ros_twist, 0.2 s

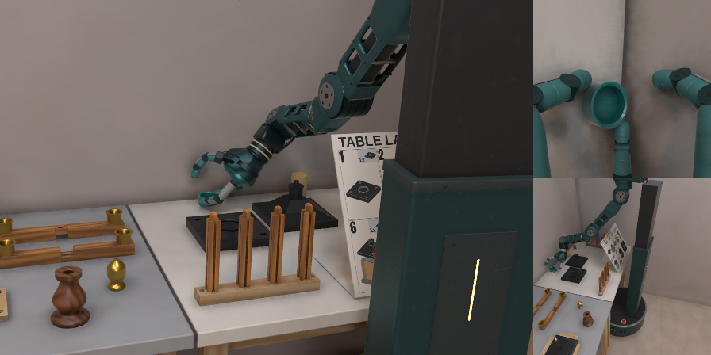R 557 281 794, 46 64 -62, 88 -25 39, 70, tips 0 -43 152, 37 22 152, -38 22 152. Base. Camera -1012 539 1350, 92 -24 -31, -23 -97 5

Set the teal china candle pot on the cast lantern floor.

twist: {linear: {x: 0.001, y: -0.001, z: -0.002}, angular: {x: 0.00, y: 0.00, z: 0.00}}
gripper: {position: 0.067}
thumb: {thumb_x: 0.000, thumb_y: 0.010, thumb_z: 0.000}
index: {index_x: -0.010, index_y: -0.006, index_z: 0.000}
middle: {middle_x: 0.010, middle_y: -0.006, middle_z: 0.000}
cmd_vel: {linear: {x: 0.000, y: 0.000}, angular: {z: 0.00}}
